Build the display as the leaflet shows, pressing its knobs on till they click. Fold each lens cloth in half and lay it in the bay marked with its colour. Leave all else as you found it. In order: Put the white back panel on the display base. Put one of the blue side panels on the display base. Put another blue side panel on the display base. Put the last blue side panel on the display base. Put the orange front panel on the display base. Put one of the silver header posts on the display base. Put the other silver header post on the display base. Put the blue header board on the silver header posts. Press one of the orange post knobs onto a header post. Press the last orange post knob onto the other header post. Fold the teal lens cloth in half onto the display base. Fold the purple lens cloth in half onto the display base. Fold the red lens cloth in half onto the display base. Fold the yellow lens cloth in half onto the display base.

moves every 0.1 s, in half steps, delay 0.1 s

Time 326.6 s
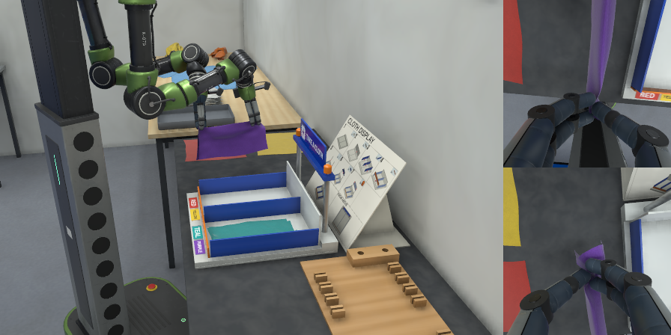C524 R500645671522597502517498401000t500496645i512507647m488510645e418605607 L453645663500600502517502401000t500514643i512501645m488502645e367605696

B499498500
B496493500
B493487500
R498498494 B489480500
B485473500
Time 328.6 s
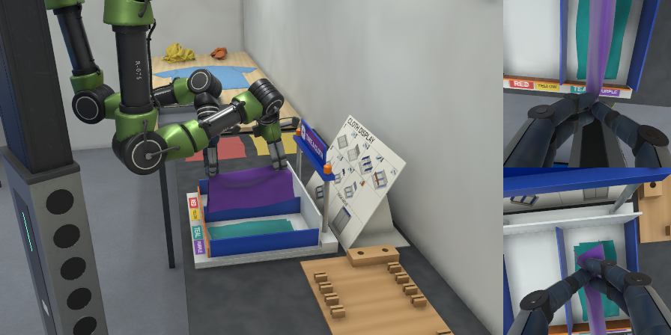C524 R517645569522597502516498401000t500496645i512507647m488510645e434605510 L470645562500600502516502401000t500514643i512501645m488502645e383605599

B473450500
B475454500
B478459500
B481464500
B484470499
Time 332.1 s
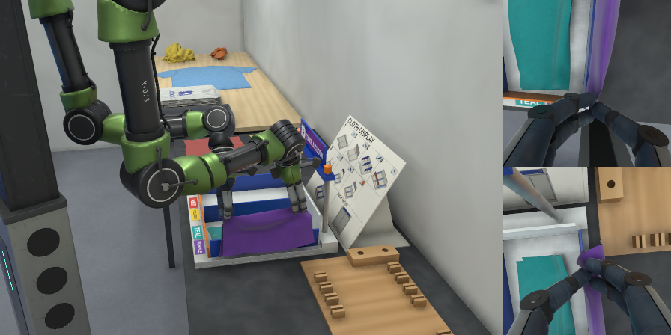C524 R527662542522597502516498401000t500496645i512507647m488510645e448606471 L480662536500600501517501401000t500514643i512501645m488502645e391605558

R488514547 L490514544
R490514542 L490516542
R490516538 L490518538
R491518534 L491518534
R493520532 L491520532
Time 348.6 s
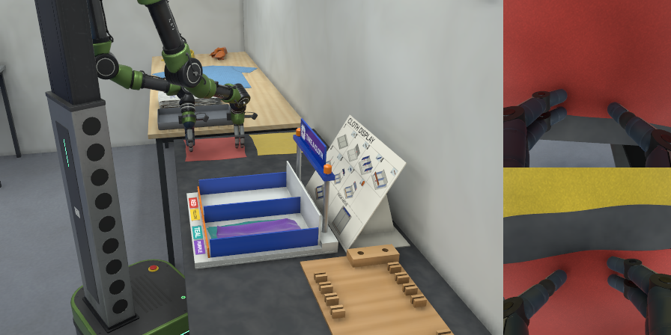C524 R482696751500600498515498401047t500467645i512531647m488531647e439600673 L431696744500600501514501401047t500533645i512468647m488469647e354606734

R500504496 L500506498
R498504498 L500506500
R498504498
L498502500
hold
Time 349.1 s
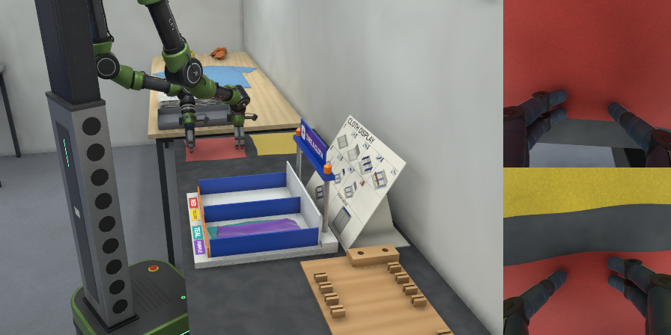C524 R482697751500600499514499401047t500467645i512532647m488531647e439600673 L431697744500600501514501401047t500533645i512468647m488469647e354605734

Lm500499500
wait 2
Rt500505500i500495500m500495500 Lt500495500i500506500m500505500
hold
Rm500495500 Lm500505500
Rt500505500i500494500m500495500 Lt500495500i500506500m500506500
Rt500505500m500495500 Lt500495500i500506500
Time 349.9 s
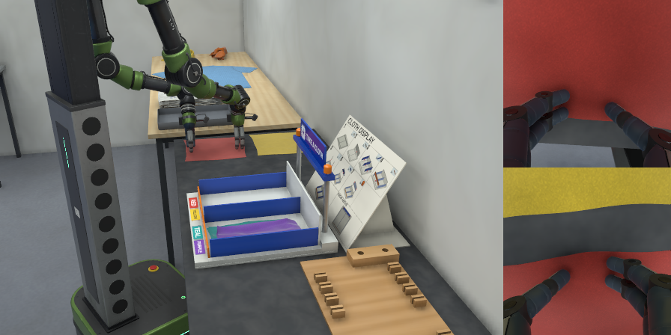C524 R482697751500600499514499401040t500472645i512531647m488528647e439600673 L431697745500600501514501401041t500529645i512472647m488471647e354605734

Rt500505500i500499500m500495500 Lt500495500m500506500
Rt500505500m500495500 Lt500495500i500507499m500506499
Rt500505500m500495500 Lt500495500m500506499
Rt500505500m500495500 Lt500495500i500507499m500506500
Rt500505500m500494500 Lt500495500i500506500m500505500
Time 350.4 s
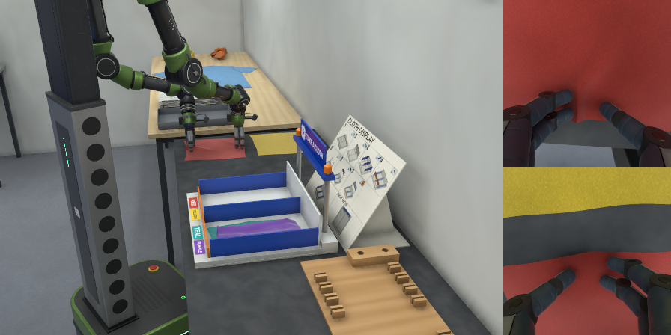C524 R482697751500600499514499401030t500478645i512531647m488521647e439600673 L431697745500600502514502401029t500523645i512476647m488478647e354606734

Rt500505500m500494500 Lt500495500i500505500m500505500
Rt500505500m500494500 Lt500495500i500505500m500506500
Rt500505500m500494499 Lt500495500i500506500
Rt500505500m500498499 Lt500494500i500505500m500505500
Rt500505500m500499499 Lt500494500i500505500m500505500
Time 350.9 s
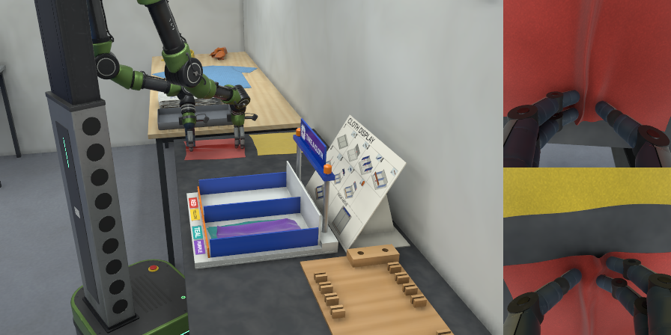C524 R482697751500600499514499401021t500486645i512530647m488517647e439600673 L431697744500600501514501401017t500518646i512484647m488484647e354605734

Rt500505500 Lt500493499i500506500m500505500
Rt500505500 Lt500493499m500505500
Rt500506500 Lt500492499i500506500m500506500
Rt500502499i500498499 Li500506500m500506500
Rt500505498i500495499m500496499 Lt500493499i500506499m500506499
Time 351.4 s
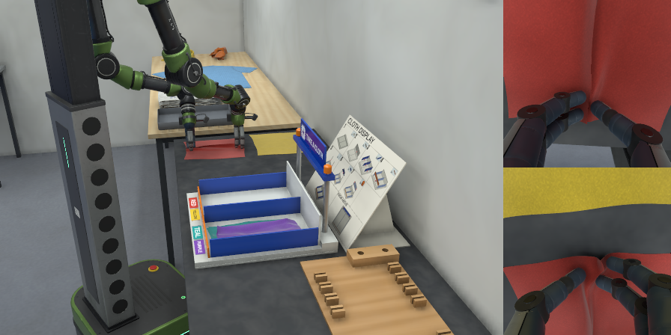C524 R482697752500600499514499401016t500490646i512530647m488517647e439600673 L431697744500600501514501401005t500512646i512491647m488490647e354605734

Rt500508496i500493499m500493498 Lt500498499i500507499m500507499
Li500507499m500502499
Lt500493497i500505498m500506498
Rm500493498 Lt500489496i500506497m500508497
Ri500498499m500496499 Lm500508497
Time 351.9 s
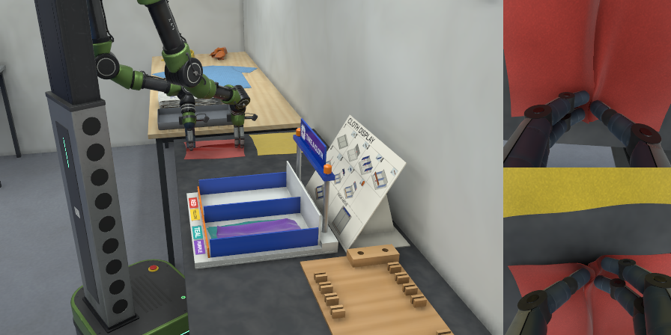C524 R482697751500600499514499401005t500496643i512524646m488513646e439600673 L431697745500600501514501401003t500512647i512494648m488491648e354605734

Li500507497
hold
Ri500499500
hold
Rt500502500
hold
hold
Rt500502499i500499500m500497499
Rm500496499
hold
Ri500499500
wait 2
Rt500506497i500496499m500494498 L498504498t500487494i500510495m500510495
R500498498t500508496i500494498m500492497 Lt500485493i500512494m500513494
L498502498t500484493
R500496498t500508496i500496499m500491497 L498500498
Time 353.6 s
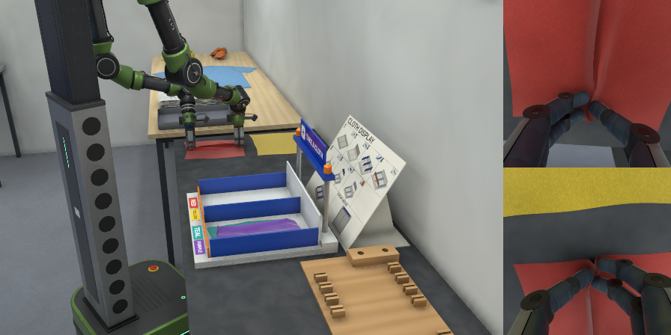C524 R482697751500600499514499401000t500498643i512520645m488511646e439600673 L431697745500600501514501401000t500510646i512494647m488491647e354605734

R498492498 L496498496
R498488498 L498494496
R498482498t500508496 L498488496
R498478500 L498480498
R498472500 L500472498
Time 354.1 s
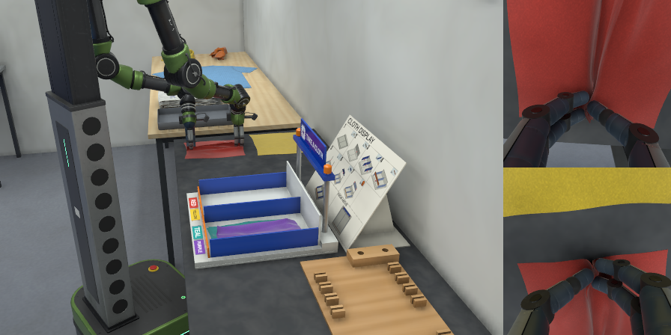C524 R482696751500600499514499401000t500499643i512518644m488511646e438600672 L431696744500600501514501401000t500509645i512494647m488492647e354606734

R496466500 L500466500
R496460498 L500462500
R496460498 L498460500
R498468498 L500470498
L500482498
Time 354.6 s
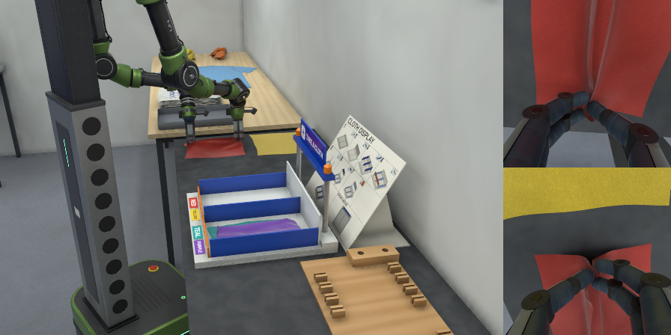C524 R481689751500600499514499401000t500499643i512518644m488511646e436601669 L431689744500600501514501401000t500509645i512494647m488492647e352606733

hold
hold
hold
hold
R498490500500500498500 L498492498
R498482498 L498482498
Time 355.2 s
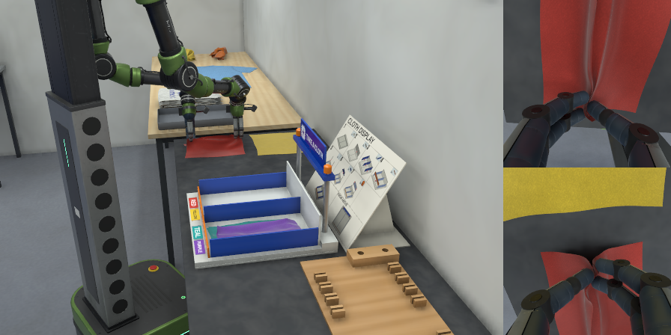C524 R481687751500600499514499401000t500499643i512518644m488512646e436602668 L432687744500600501514501401000t500509645i512494647m488492647e351606733

R498470498500500496500 L498470498
R498460498 L498460498
R500450500502498494500 L498450500500498500500
R498444500502498494500 L498446500
R498442498502498494500 L498442500
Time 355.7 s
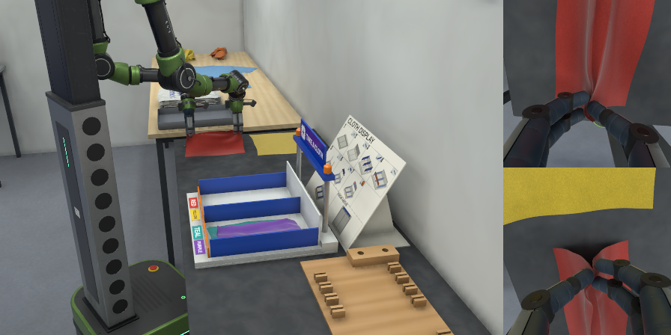C524 R481681751502600499514499401000t500499643i512518644m488512646e434603666 L432681744500600501514501401000t500509645i512494647m488492647e350606733

R498440498500500494500 L498440498
R500440496500500494500 L500440496
R500442494500500492500 L502440492
R503440486502500492500 L505440484
R507440480502498490500 L507440476502498502500
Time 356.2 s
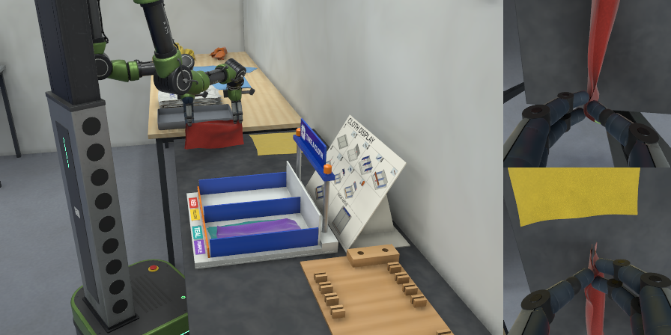C524 R481669751507600500515499401000t500499643i512518644m488512646e431604663 L432669744500600501515501401000t500509645i512494647m488492647e348605732

R511442468502498490500 L512442461
R514444457501498488500 L518444451500498500500
R518448451501498488500 L522448443500498500500
R518452447501498488500 L521452439
R518456449499498488500 L521456441
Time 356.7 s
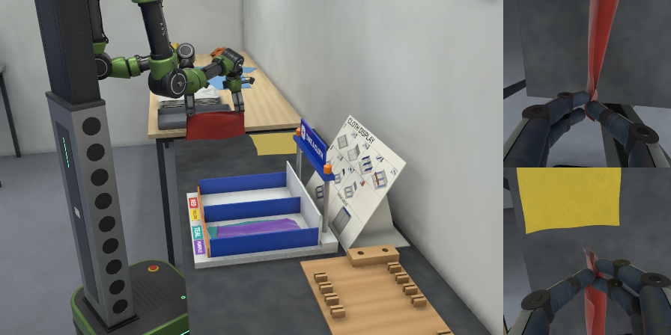C524 R484657744515599502516499401000t500499643i512518644m488512646e427605656 L435657737500600502516502401000t500509645i512494647m488492647e348605733

R516460453500500490500 L520460445
R512468461500500492500 L516468455498498500500
R511474472500500494500 L511476466
L505484480
R502492492 L501492488
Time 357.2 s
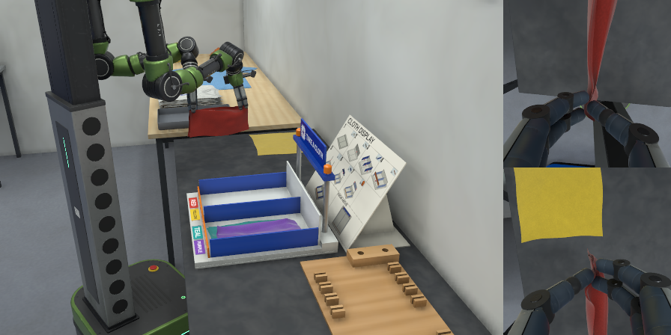C524 R488649735521598502516499401000t500499643i512518644m488512646e424605651 L439649726499600502517502402000t500509645i512494647m488492647e351606733

R500496498500500498500
hold
hold
hold
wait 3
B499497500
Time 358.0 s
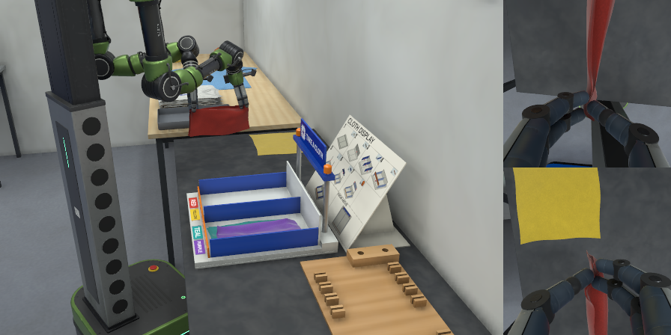C524 R488648735523597502517498401000t500499643i512518644m488512646e423605651 L439648725499600502518502402000t500509645i512494647m488492647e352606734

B495490500
B489481500
R500498490 L500498492 B484472500
B480463500
R499498488502500500500 B476455500
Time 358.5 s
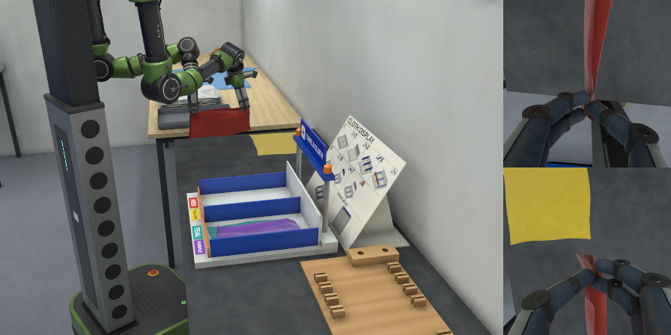C524 R490648725523597501517498401000t500499643i512518644m488512646e424605642 L441648715499600501518501402000t500509645i512494647m488492647e353606725

L502498494502500500500 B472449500
B470445500
B469443500
B468442500
B468443500
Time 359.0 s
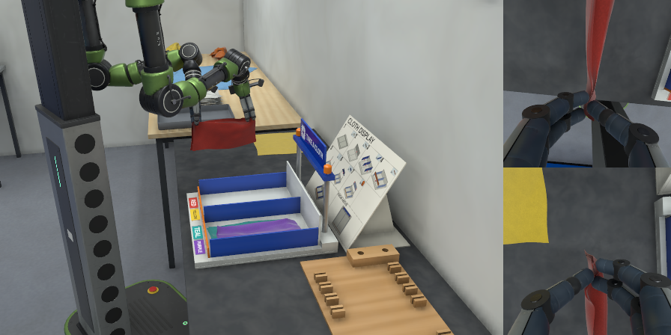C524 R495648691523597502517498401000t500499643i512518644m488512646e430605611 L447648681499600502518502402000t500509645i512494647m488492647e358606694

B470445500
B472448499
B474453499
B478460500
B483468500
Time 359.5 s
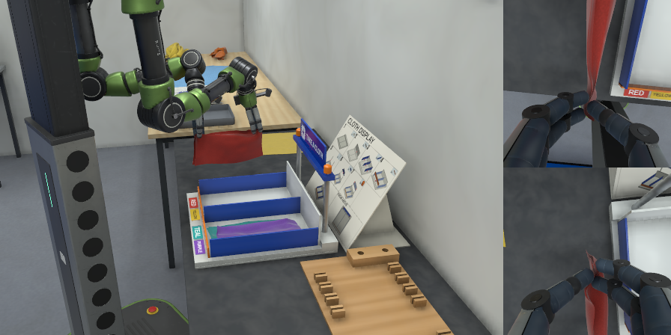C524 R501648658523597502516499401000t500499643i512518644m488512646e435605578 L452648649499600502517502402000t500509645i512494647m488492647e364606661

B488477500
B493486500
hold
hold
hold
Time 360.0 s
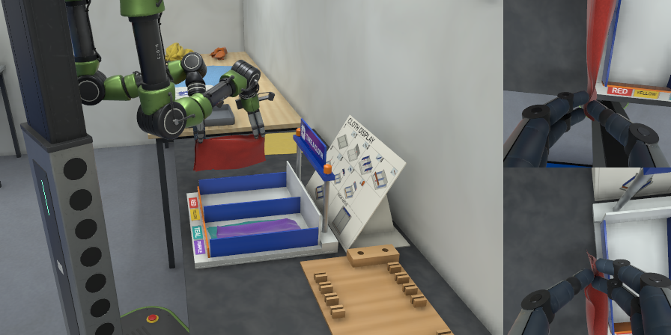C524 R503648649523597502516499401000t500499643i512518644m488512646e438605565 L454648639499600502517502402000t500509645i512494647m488492647e366606648

hold
hold
hold
hold
hold
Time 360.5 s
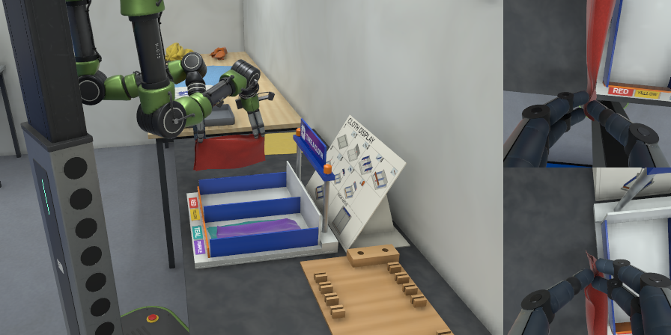C524 R503648649523597502516498401000t500499643i512518644m488512646e437605566 L454648640499600502517502402000t500509645i512494647m488492647e366606649

hold
hold
hold
hold
hold
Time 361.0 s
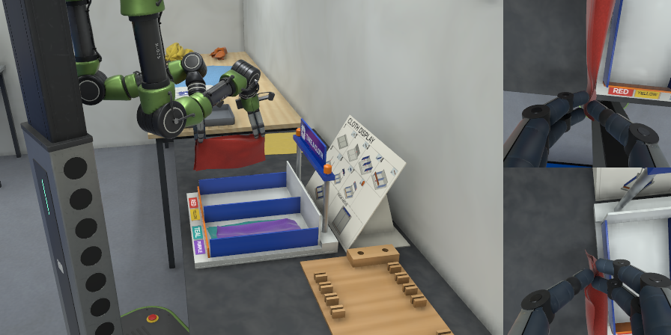C524 R503648650523597502516498401000t500499643i512518644m488512646e437605566 L454648640499600502517502402000t500509645i512494647m488492647e366606649

R504506498 L504506498
R510514502 L510514502
R520526505 L520526505
R526534507 L526536507
R528544503 L526546503
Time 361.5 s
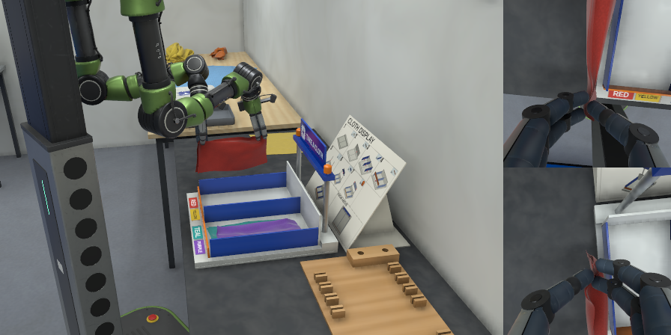C524 R505651650523597502516498401000t500499643i512518644m488512646e438605566 L456651640499600502517502402000t500509645i512494647m488492647e368606649

R524550497 L524550497
R517548485 L515550485
R509544472 L509544474
R506532460 L506532460
R506522454 L506522452
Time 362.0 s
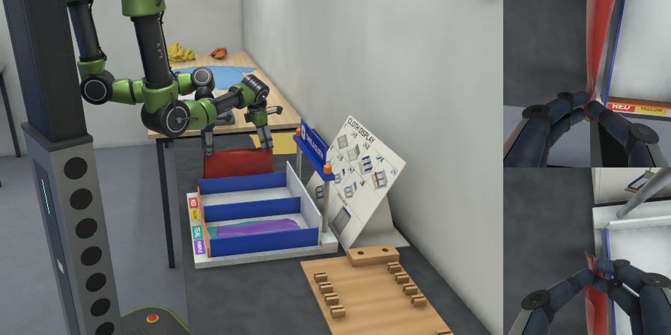C524 R509661648522597502516498401000t500499643i512518644m488512646e440605567 L460661638499600502517502402000t500509645i512494647m488492647e371605649

R506514450 L508514450
R506512448 L508512448498500498500
R508510448 L508510448
R508512448 L506512448
R506514452 L506514452
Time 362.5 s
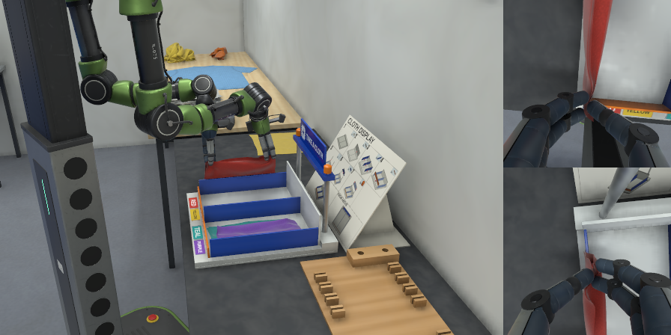C524 R511664637523597502517499401000t500499643i512518644m488512646e436606563 L462664628500600502517502402000t500509645i512494647m488492647e373605648

R506516456 L504514456
R504518460 L504516460
R504518462 L504518462
R504520464 L504522464
R503524466 L503524466
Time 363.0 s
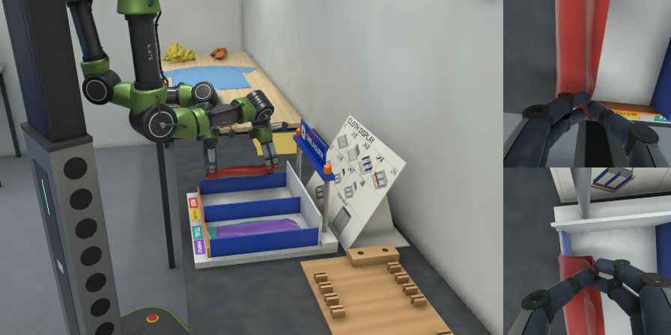C524 R513668628523597502517499401000t500499643i512518644m488512646e433606561 L464668619500600502517502402000t500509645i512494647m488492647e375605647

R503526468 L503526468
R503526468 L503524468
R503522470 L503524470
R503522472 L503522472
R503522474 L503522476
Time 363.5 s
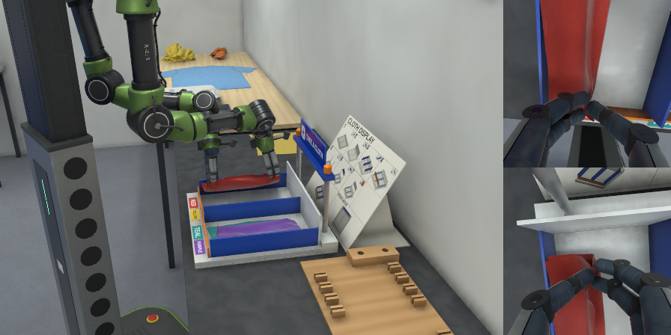C524 R514673622523597502516498401000t500499643i512518644m488512646e431605560 L465673612500600502517502402000t500509645i512494647m488492647e378605646

R503522476 L501522476
R503520478i500498500 L501522476t500488494
R501520478 L501522476
R501520476 L501520476
R501522476t500508496 L501520478
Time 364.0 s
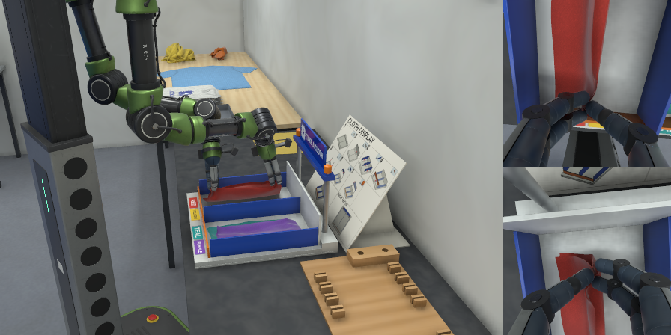C524 R515678617523597502516498401000t500499643i512518645m488512646e430605560 L466678607500600502517502402000t500507645i512494647m488494646e381604645

R501522478 L501520480
R501520480i500497499 L501520480
R501520482m500490497 L501520482
R501520484 L501520482
R501520484 L499520484
